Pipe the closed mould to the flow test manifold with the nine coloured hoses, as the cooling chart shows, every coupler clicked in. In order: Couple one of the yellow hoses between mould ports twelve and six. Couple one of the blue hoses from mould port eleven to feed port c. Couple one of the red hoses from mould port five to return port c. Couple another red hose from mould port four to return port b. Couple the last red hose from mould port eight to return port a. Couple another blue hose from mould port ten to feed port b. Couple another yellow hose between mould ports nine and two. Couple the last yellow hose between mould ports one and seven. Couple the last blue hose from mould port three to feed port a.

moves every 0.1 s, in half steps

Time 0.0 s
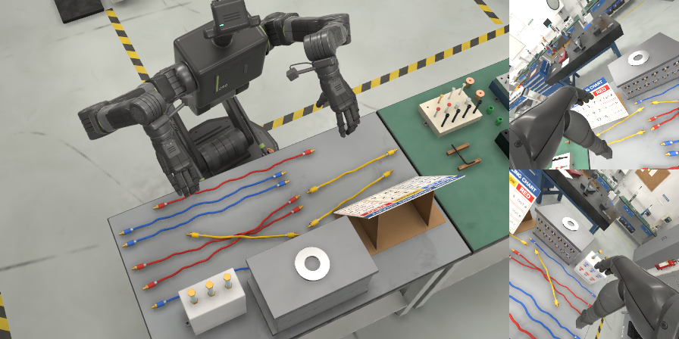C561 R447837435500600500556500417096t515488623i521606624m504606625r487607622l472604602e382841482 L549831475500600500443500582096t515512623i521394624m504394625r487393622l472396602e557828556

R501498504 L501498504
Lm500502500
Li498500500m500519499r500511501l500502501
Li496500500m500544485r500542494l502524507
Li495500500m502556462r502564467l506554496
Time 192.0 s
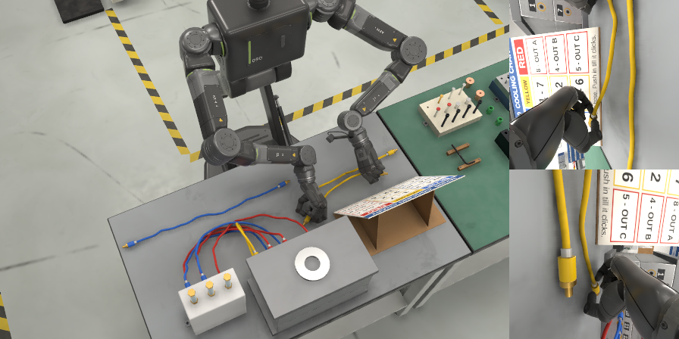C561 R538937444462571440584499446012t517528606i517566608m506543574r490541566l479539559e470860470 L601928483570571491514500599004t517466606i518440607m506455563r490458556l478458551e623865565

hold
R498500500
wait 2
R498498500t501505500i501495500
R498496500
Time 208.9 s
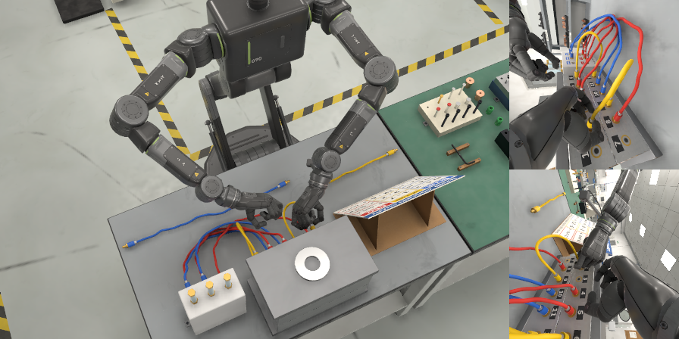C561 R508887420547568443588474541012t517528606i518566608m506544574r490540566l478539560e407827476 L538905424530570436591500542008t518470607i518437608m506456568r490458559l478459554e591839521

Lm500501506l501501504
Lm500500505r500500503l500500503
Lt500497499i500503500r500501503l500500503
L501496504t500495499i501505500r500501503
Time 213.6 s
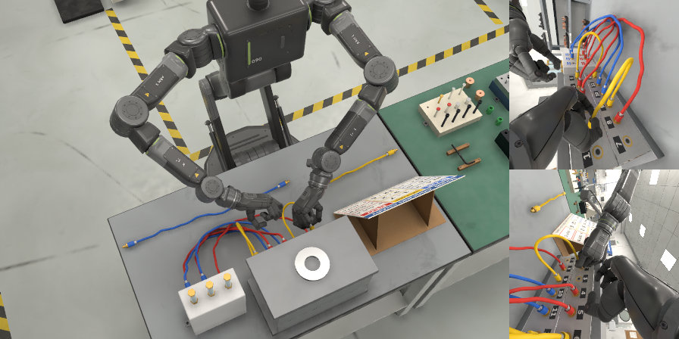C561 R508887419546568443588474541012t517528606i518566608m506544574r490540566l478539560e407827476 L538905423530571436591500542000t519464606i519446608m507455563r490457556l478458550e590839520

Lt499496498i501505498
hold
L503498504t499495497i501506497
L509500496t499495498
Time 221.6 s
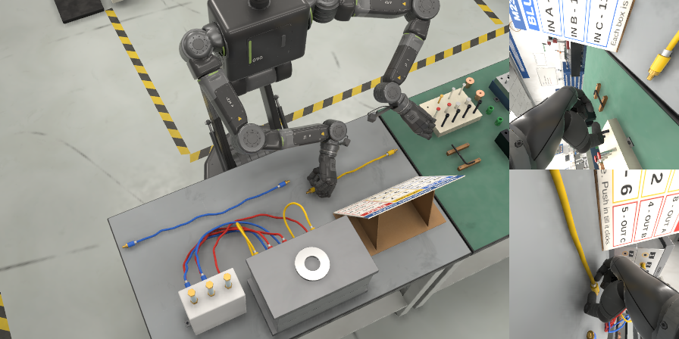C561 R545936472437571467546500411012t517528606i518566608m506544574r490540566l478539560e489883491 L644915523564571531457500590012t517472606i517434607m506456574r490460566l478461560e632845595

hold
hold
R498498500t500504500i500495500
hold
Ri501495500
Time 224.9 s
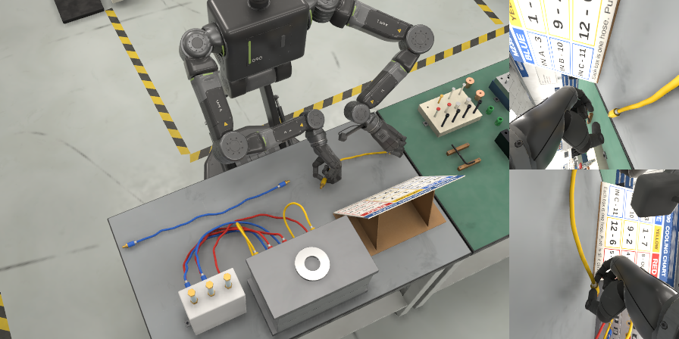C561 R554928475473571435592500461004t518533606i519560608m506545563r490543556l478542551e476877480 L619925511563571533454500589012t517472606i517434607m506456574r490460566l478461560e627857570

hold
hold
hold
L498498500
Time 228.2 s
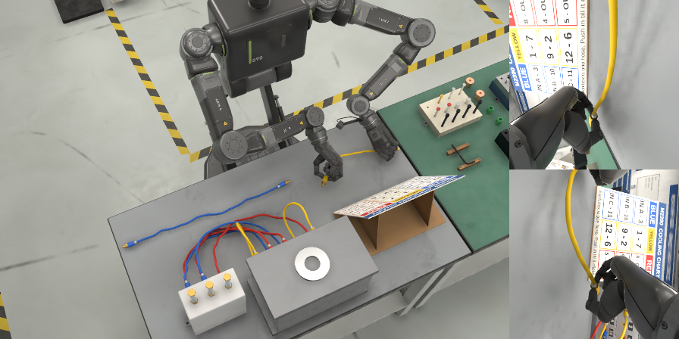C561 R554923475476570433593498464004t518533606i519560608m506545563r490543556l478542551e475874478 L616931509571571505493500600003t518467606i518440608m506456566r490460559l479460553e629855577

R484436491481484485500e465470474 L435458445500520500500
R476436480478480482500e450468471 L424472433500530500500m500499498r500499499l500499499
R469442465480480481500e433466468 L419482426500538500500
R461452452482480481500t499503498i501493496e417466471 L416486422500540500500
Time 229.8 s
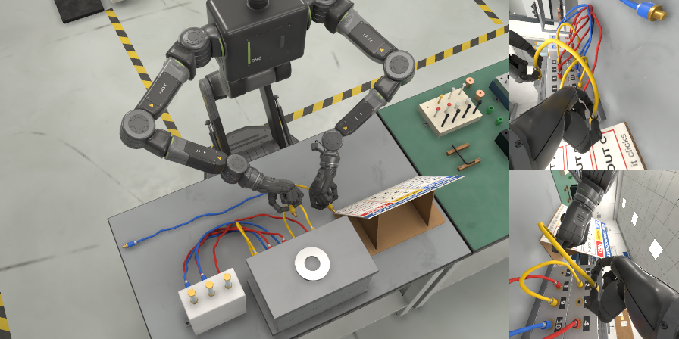C561 R523891430542562434591469529002t516535604i526557607m506545563r490543556l478542551e411840474 L554920447542571443581499559003t518466606i520441608m506455563r490457556l478458551e606847533

R470502461508478511500t502511496i495488493 L453496444498528500500
R481518475508482511500t503509497i495489494 L466500449498524500500
R492526489505488507500t504505499i499491495 L484508460500518500500
R498528498501494504500t503504498i501492495 L500512469500512502500
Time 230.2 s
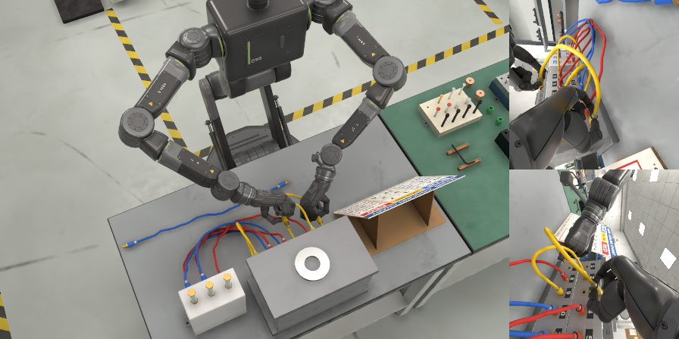C561 R518894424546568443588473539003t516534606i518559609m506545563r490543556l478542551e411838473 L546920436532571437590499544003t517466606i520441608m506455563r490457556l478458551e598845526

R500520502 L509512482t501490496i500511495
R501510506500498500500 Lt501494498i500507497m500499499
hold
hold
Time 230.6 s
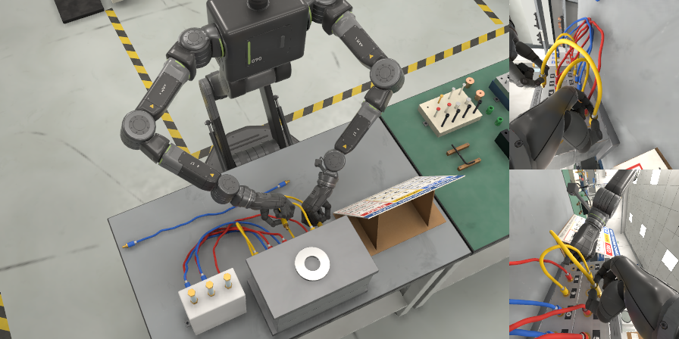C561 R518897425547568444587474541004t518533606i518559608m506545563r490543556l478542551e411841473 L547922433530571436591500542003t518466606i519441609m506455562r490457556l478458551e597846525

Li501508496
hold
hold
R503496504 L504498501
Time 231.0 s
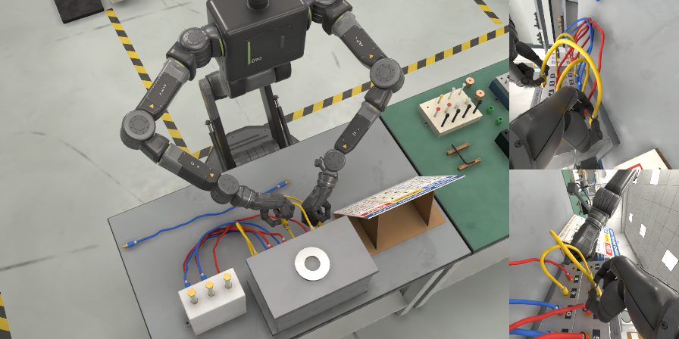C561 R518897424547568444588474541004t518533606i518559608m506545563r490543556l478542551e411841473 L547922433530571436591500542004t518467606i518441608m506454562r490457556l478458551e597846525

R505496503
L505498503
hold
hold
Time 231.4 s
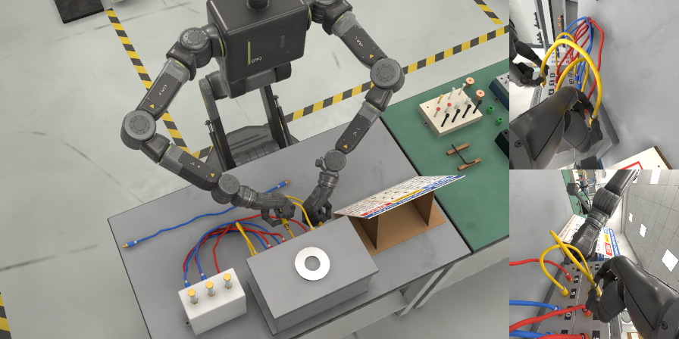C561 R519897424547568444588474541004t518533606i518559608m506545563r490543556l478542551e412841473 L548922433530571436591500542004t518467607i518441609m506454562r490457556l478458551e597846525

hold
L505496493500504500500
L507496482
L508496478500506500500
L507496482502504502500
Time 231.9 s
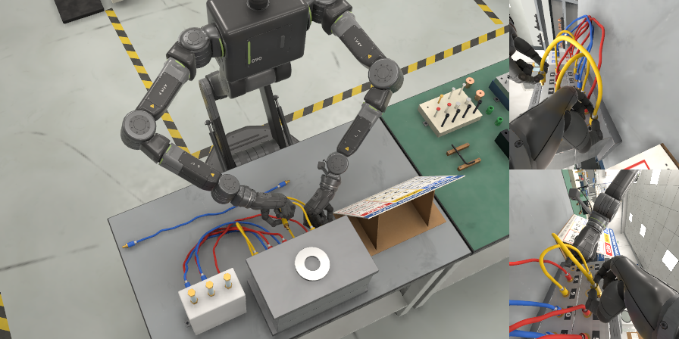C561 R519897424547568444588474541004t518533606i518559608m506545563r490543556l478542551e412841473 L548922430528571436592500540004t518467607i518441609m506454562r490457556l478458551e595845524

L510494486
L506494489
L504498491
L507498493
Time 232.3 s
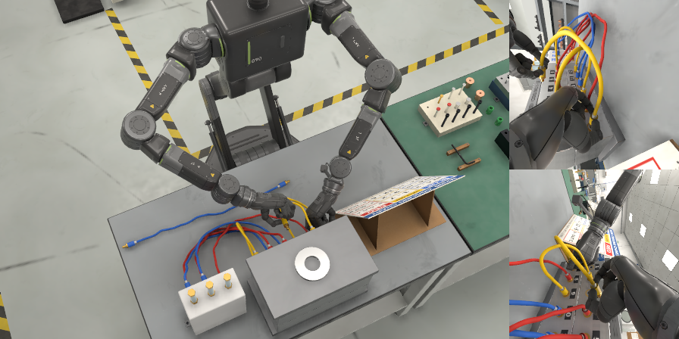C561 R519897424547568444588474541004t518533606i518559608m506545563r490543556l478542551e412841473 L549922427527572436592500539004t518467607i518441609m506454562r490457556l478458551e593843522

hold
hold
Lt500491496i502509495m500500501
L502498500t500490495i502511494
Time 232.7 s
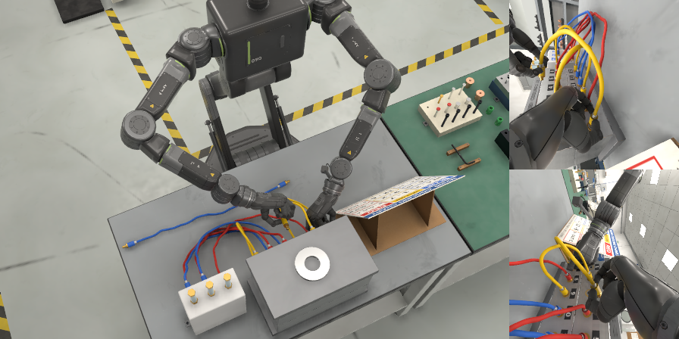C561 R519897425547568444588474541004t518533606i518559608m506545563r490543556l478542551e412841473 L550922427527572436592500539004t518467607i518441609m506454562r490457556l478458551e592843522

Lt500488494i502512493
L502498500t501483491i503517490
L505498495t502478487i505521486m500501500
L506498491
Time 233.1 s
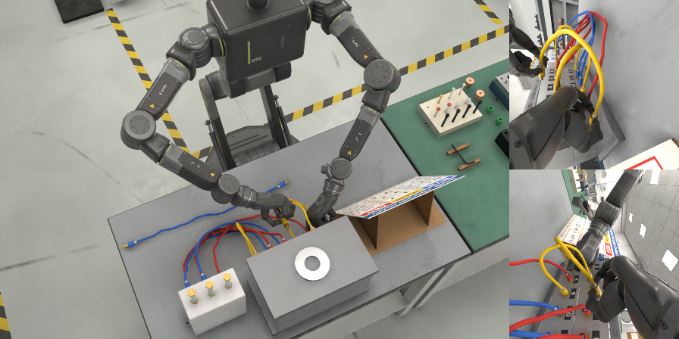C561 R519897425547568444588474541004t518533606i518559608m506545563r490543556l478542551e412841473 L550922426527572436592500539004t518467607i519441609m506455563r490457556l478458551e592843522

L508496488i504521485
L510496488
R502498502
hold
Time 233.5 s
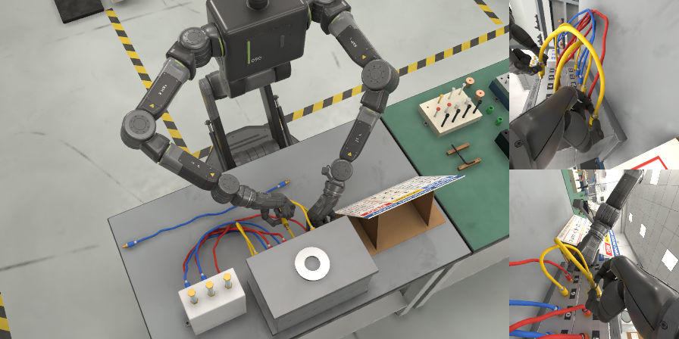C561 R519897425547568444588474541004t518533606i518559608m506545563r490543556l478542551e412841473 L550922425527572436592500539004t519467607i519441608m506455563r490457556l478458551e591843521

Rt499505498 L509498494
hold
L507498495t500483490i503516490
L506498499t500494497i501506497
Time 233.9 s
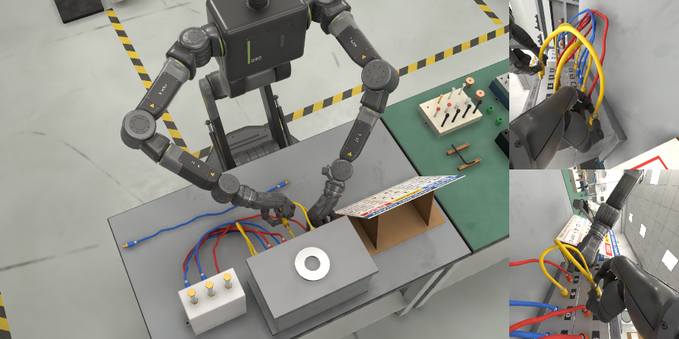C561 R519897425547568444588474541004t517533606i518559608m506545563r490543556l478542551e412841473 L550922425527572436592500539004t519467607i519441608m506455563r490457556l478458551e591843521

L505498503t500501500i500499500
Lt500502500
L503500506t500503500i500498500
L499498506t500503501i500498500
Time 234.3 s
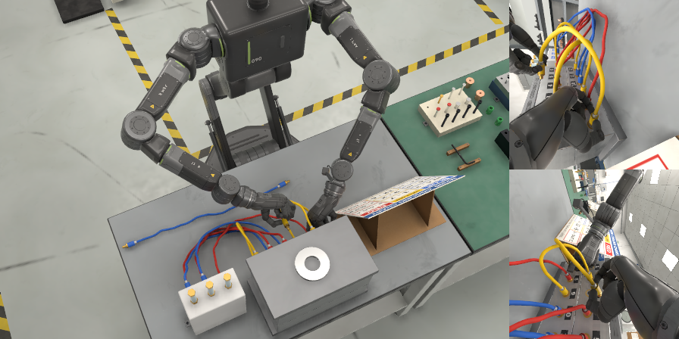C561 R519897424547568444588474541004t517533606i518559608m506545563r490543556l478542551e412841473 L551922425527572436592500539006t520469607i519440608m506455563r490457556l478458551e592843521

L498498511t500503500i500497500
L493502518498498498500t500501500i500497500m500500502r500501501l500501501
L492504522498496498500t499499500m500501506r500503503l500500503
L491502518498496498500t498498500i499499500r500502506l500501504
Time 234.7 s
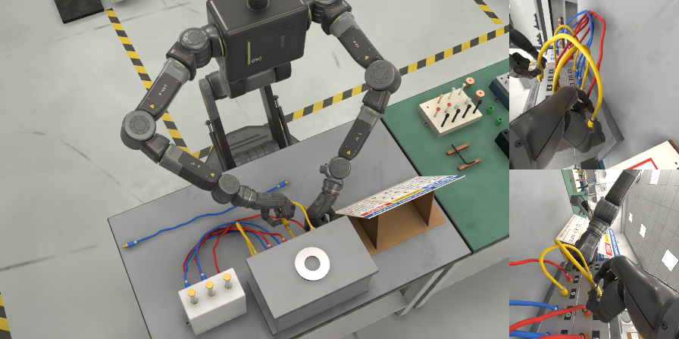C561 R519897425547568444588474541004t517533606i518559608m506545563r490543556l478542551e412841473 L550923427528571436592500540010t520471607i519437608m506455564r490458556l478458551e594845523

Lm500500506r500501504l501502506
Lm500500506r500500503
L500498502r500500502l501501502
Lr500500502l500500502
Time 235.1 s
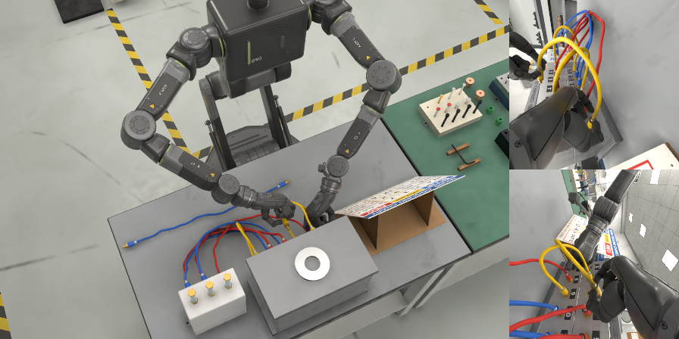C561 R519897425547568444588474541004t517533606i518559608m506545563r490543556l478542551e412841473 L549923428530571436591499542008t518470607i518436608m506456573r490460562l478460557e594845523

Lt500495500i501506500r500500504l501501502
L501496504500500502500m500500501
hold
Li501506499
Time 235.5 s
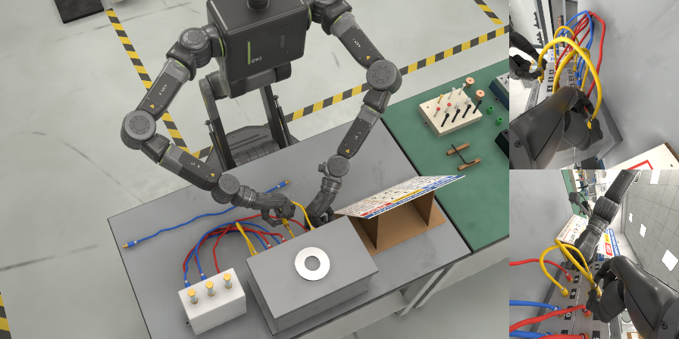C561 R519897425547568444588474541004t517533606i518559608m506545563r490543556l478542551e412841473 L549923428529571436591500541002t518466607i519441609m506457574r490460565l479461559e594845523

L502496500i501506500
L504496497t499499500
L505496493t499497499i500505499
L510496486i500505498
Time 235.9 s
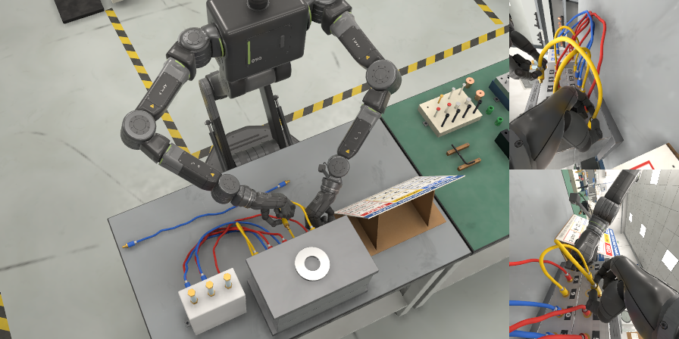C561 R519897425547568444588474541004t517533606i518559608m506545563r490543556l478542551e412841473 L549922428529571436591500541000t518465607i519446609m506456574r490460566l479461560e594845523

L514494479t500499499i500502499
L520492474t500495497i501506497m500500498r500500498l500499498
L522492474498498498500t500491496i502509495m500500497r500500497l500500497
L524498475t499490496i502510495m500500497l501500497
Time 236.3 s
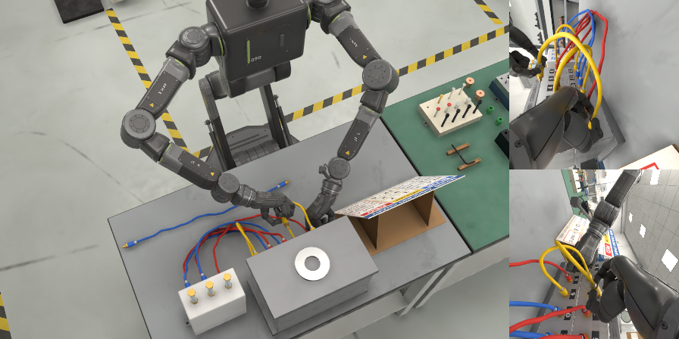C561 R518897425547568443588474541004t517533606i518559608m506545563r490543556l478542551e412841473 L549922426529571436591500541000t519465605i519447607m506456573r490460564l479461558e592844522

Lm500500497r500500497l501500497
L517496481m500500497r500500497
L514494487i502509496m500500497l500500498
L509496496m500500497r500500497l500500498
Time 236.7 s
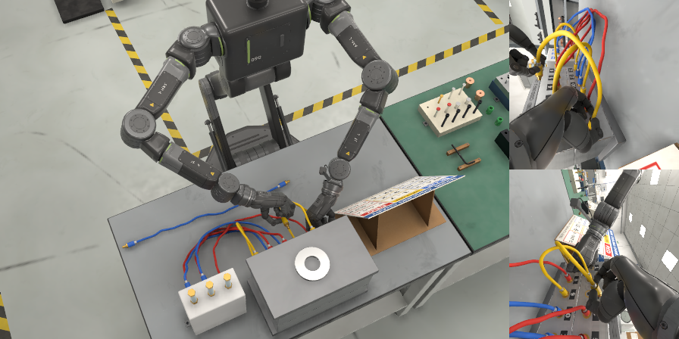C561 R519897425547568443587474541004t517533606i518559608m506545563r490543556l478542551e412841473 L549922426529571436591500541000t519465605i519447606m506456569r490460561l479461555e591845521

L507496505m500500497l500499498
L502498512m500500497r500499497l500499498
L500498512m500500497l500499498
L500498510m500500497
